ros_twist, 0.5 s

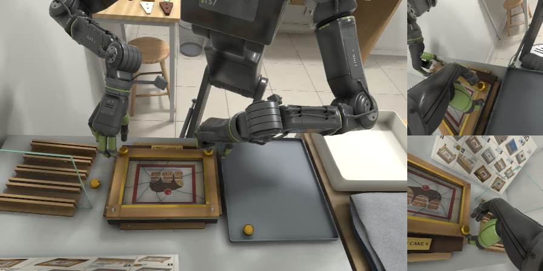R 475 -127 880, 1 -1 -100, 100 10 0, 40, tips 15 19 124, 24 75 125, 6 74 125, -10 40 66, -21 39 60. L 376 101 882, 0 0 -100, 25 97 0, 40, tips 15 -19 125, 23 -74 125, 7 -74 125, -10 -40 66, -22 -40 59. Base. Camera 828 210 1452, -64 -20 -75, -39 92 9

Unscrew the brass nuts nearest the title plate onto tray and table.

right_twist: {linear: {x: -0.012, y: 0.003, z: 0.002}, angular: {x: 0.03, y: 0.01, z: -0.03}}
right_gripper: {position: 0.040}
right_thumb: {thumb_x: 0.000, thumb_y: 0.000, thumb_z: 0.000}
right_index: {index_x: 0.000, index_y: 0.000, index_z: 0.000}
right_middle: {middle_x: 0.000, middle_y: 0.000, middle_z: 0.000}
right_ring: {ring_x: 0.000, ring_y: 0.000, ring_z: 0.000}
right_little: {little_x: 0.000, little_y: 0.000, little_z: 0.000}
left_twist: {linear: {x: -0.018, y: -0.019, z: 0.001}, angular: {x: 0.00, y: 0.00, z: -0.11}}
left_gripper: {position: 0.040}
left_thumb: {thumb_x: 0.000, thumb_y: 0.000, thumb_z: 0.000}
left_index: {index_x: 0.000, index_y: 0.000, index_z: 0.000}
left_middle: {middle_x: 0.000, middle_y: 0.000, middle_z: 0.000}
left_ring: {ring_x: 0.000, ring_y: 0.000, ring_z: 0.000}
left_little: {little_x: 0.000, little_y: 0.000, little_z: 0.000}
cmd_vel: {linear: {x: 0.000, y: 0.000}, angular: {z: 0.000}}
